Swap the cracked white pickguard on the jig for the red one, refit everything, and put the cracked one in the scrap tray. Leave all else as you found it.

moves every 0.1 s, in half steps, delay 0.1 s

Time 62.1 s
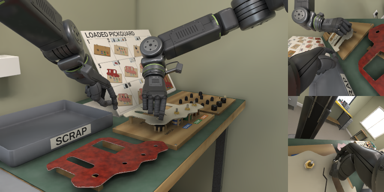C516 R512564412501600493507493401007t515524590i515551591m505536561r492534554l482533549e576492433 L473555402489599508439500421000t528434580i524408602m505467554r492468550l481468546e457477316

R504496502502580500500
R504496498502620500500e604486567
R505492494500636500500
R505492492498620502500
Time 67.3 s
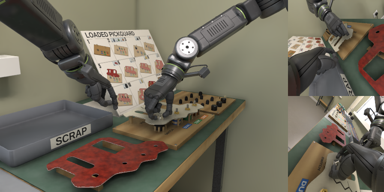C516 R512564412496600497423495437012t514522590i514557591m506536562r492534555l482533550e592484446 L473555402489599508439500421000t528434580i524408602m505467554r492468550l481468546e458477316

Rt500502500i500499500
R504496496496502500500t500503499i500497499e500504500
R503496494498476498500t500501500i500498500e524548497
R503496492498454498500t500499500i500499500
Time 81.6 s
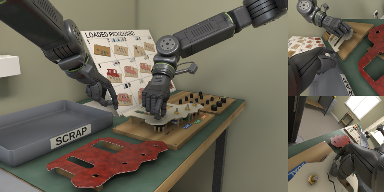C516 R513564412499600495473495404006t515526590i516553591m506536559r492534553l482533548e586490440 L473555402489599508439500421000t528434580i524408602m505467554r492468550l481468546e457477316

R500500498498434500500t500500501i499500500m500500502r500500502
R500500498500504500500t500499500i500502500
R500498498502566500500t500498500i500503500e558496540
R504496498502612500500t499497500i499503500
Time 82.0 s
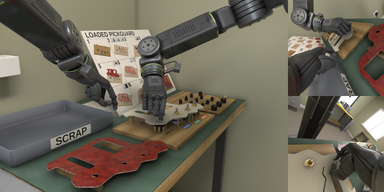C516 R512564412501600493503493400007t515525590i515553591m506536561r492534554l482533549e574491433 L473555402489599508438500421000t528434580i524408602m505467554r492468550l481468546e457477316

R508494499502634502500e611474572
R510494499500626502500i500501500e591466558
R508494499498606504500i500501500m500500501r500500501l500500501e560456542
R506496501498586504500e527446529
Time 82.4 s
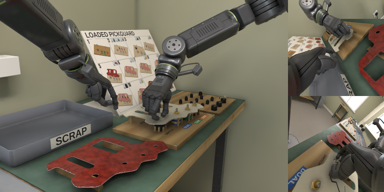C516 R513564412498600496443496418011t515522590i515556591m506536561r492534555l482533549e588488443 L473555403489599508439500421000t528434580i524408602m505467554r492468550l481468546e457477316

R504498502498574504500
R504498502498560504500t500504500i500496500e455406507
Rt500502500i500498500
R502496496498514502500t500500501i500500501
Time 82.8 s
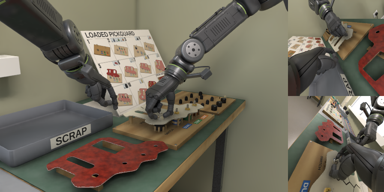C516 R513564413494600498416494446009t514524590i515555591m506536562r492534555l482533550e590478447 L473555402489599508439500421000t528434580i524408602m505467554r492468550l481468546e458477316

R503496494498484500500t500499500i500499500
R505496494500460498500t500503499i501496499m500500499r500500499l500500499e551592495
R507496495498444500500t500505498i501494498m500500498r500500498l500500498
R507494495498436500500t500502500i500499500m500500501r499500500l500500501
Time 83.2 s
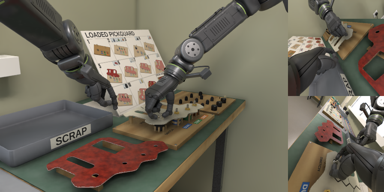C516 R512564412495600497418494443008t514524590i515553591m506536562r492534555l482533550e590478447 L473555402489599508439500421000t528434580i524408602m505467554r492468550l481468546e457477316

R502498496498418500500t500501500i500498500m500500501l500500501
R496500498498394500500t501503499i501496498m500500499r500501499l500500499
R498502498498372500500t501504498i501495498m500500497r500500497l501500498e398526439
R500502498496360502500t500505498i501494498r500500498
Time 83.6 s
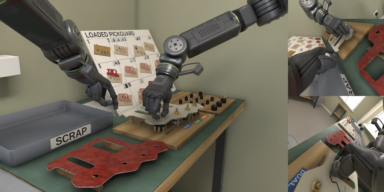C516 R513564412498600495454495411006t515526590i515552591m506536561r492534554l482533549e590489443 L473555402489599508439500421000t528434580i524408602m505467554r492468550l481468546e457477316

R502500498496384502500t500503499i500498499m500500501r500500501l500500501
Rt500500501i500500501r500500502
R500498498500496500500t500499500i500502500m500500502e490496495
R500498498502560500500t499498500e550492537
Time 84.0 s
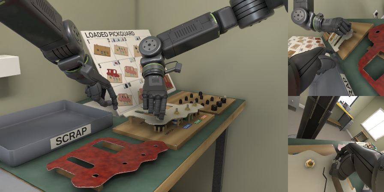C516 R513564412501600493506493400006t516525590i515552591m506536561r492534554l482533549e575491433 L473555402489599508439500421000t528434580i524408602m505467554r492468550l481468546e457477316

R504496498504610500500t499498500i499503500
R508494499502634500500t499498500e611474572
R510494499500628502500i500502500e592466560
R508494499498608504500i500502500e562458543
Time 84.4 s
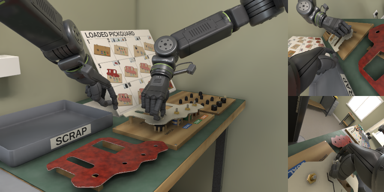C516 R512564412498600496458496409010t515523590i515555591m506536561r492534555l482533549e584489440 L473555403489599508438500421000t528434580i524408602m505467554r492468550l481468546e457477316

R504496500498588504500m500500501r500500501e527448529
R502498502498576504500
R504498502498562504500t500504500i500496500l501500501e457406508
Rt500502500i500498500l501500500
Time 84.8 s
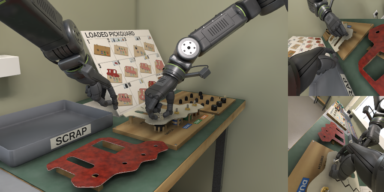C516 R513564413495600498420495440011t514523590i515557591m506536562r492534555l482533549e591481446 L473555402489599508439500421000t528434580i524408602m505467554r492468550l481468546e458477316

R504496496498514502500t500500501i500499500
R503496492498482500500t500499500i500499500e536556500
R503496492498458498500t500503499i501496499m500500499r500500499e553600493
R507496495498440500500t500501500i500499500m500501500r501500500l500500501e544602486
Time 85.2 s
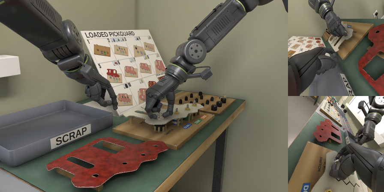C516 R512564412495600498416494446009t514524590i515554591m506536562r492534556l482533550e587474447 L473555402489599508439500421000t528434580i524408602m505467554r492468550l481468546e457477316

R506494497498430500500r500500501
R502496498498408500500t500504499i500497499m500500499r500500499l500500499
R496500498498384500500i501495498m500500497r500500497l500500498
R498502498498364500500t501505498i501494498e388526432
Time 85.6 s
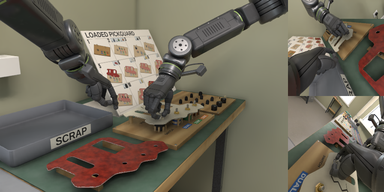C516 R513564412497600496444495418006t515526590i515553591m506537561r492534555l482533550e592488444 L473555403489599508439500421000t528434580i524408602m505467554r492468550l481468546e457477316

R500500496496362502500t500504498i501496498r500500499
R500500496496396502500t500501500i500499500m500500501r500500501
Rt500499500i500501500m500500502r500500502l500500501
R502500498i500502500
